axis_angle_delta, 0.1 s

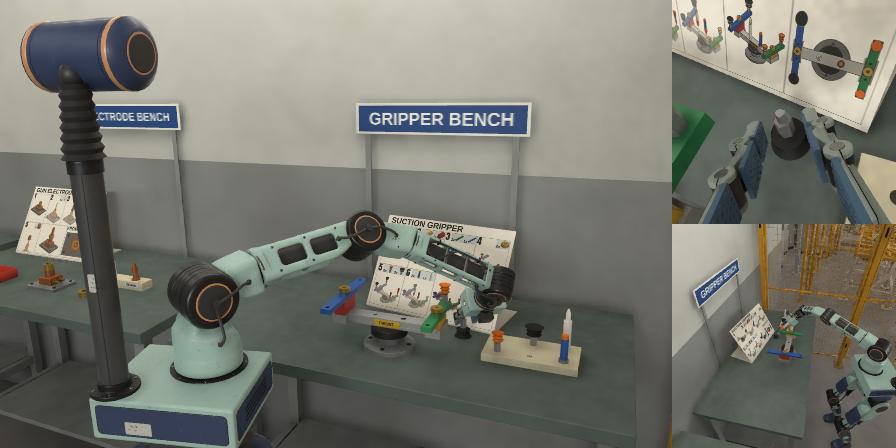R 597 -497 915, 74 24 -63, 31 -95 1, 36. Base. Camera -952 -464 1581, 95 20 -25, 20 -98 -3

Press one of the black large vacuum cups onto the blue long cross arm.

position: 0.8 0.3 -1.1; rotation: -0.58 -0.62 -0.52 0.1
base: 0.0 0.0 0.0
